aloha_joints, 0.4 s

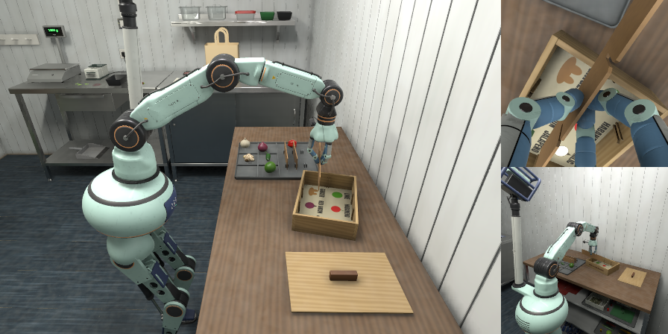R joints -1 48 54 2 73 11, 644 17 128, -2 3 -100, 98 -19 -2, 0, tips 0 -9 146, 6 4 146, -5 4 146. Torso joints 302. Base. Camera 405 -1005 673, -1 87 -49, 100 1 -1
[-0.015, 0.838, 0.943, 0.030, 1.277, 0.193, 0.00, 0.000, -0.009, 0.146, 0.006, 0.004, 0.146, -0.005, 0.004, 0.146, 0.302, 0.000, 0.000, 0.000]

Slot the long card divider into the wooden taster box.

[0.136, 0.895, 0.837, 0.051, 1.336, 0.103, 0.03, 0.000, 0.006, 0.138, -0.011, -0.007, 0.133, 0.010, -0.006, 0.135, 0.302, 0.000, 0.000, 0.000]
